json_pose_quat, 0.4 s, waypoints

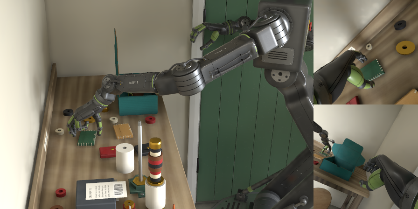R 377 -195 192, 53 48 -70, 65 30 70, 36, tips 15 21 124, 21 73 125, 4 72 125, -12 73 122, -27 75 109. L 636 396 28, 0 1 -100, -95 -32 -1, 74, tips 15 -3 124, 24 -91 125, 6 -91 125, -10 -40 66, -22 -39 60. Base. Camera -95 1810 933, 28 -85 -45, -95 -31 0
{"right": {"position": [0.377, -0.195, 0.192], "rotation": [0.119, 0.465, 0.796, 0.368], "gripper": 0.036, "thumb": [0.015, 0.021, 0.124], "index": [0.021, 0.073, 0.125], "middle": [0.004, 0.072, 0.125], "ring": [-0.012, 0.073, 0.122], "little": [-0.027, 0.075, 0.109]}, "left": {"position": [0.636, 0.396, 0.028], "rotation": [0.005, -0.814, 0.581, 0.001], "gripper": 0.074, "thumb": [0.015, -0.003, 0.124], "index": [0.024, -0.091, 0.125], "middle": [0.006, -0.091, 0.125], "ring": [-0.010, -0.040, 0.066], "little": [-0.022, -0.039, 0.060]}, "base": [0.000, 0.000, 0.000]}

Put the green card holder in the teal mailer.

{"right": {"thumb": [0.015, 0.022, 0.124], "index": [0.021, 0.072, 0.125]}, "left": {"position": [0.636, 0.396, 0.018], "thumb": [0.015, -0.002, 0.124], "middle": [0.006, -0.091, 0.126], "ring": [-0.010, -0.041, 0.066], "little": [-0.021, -0.039, 0.059]}}
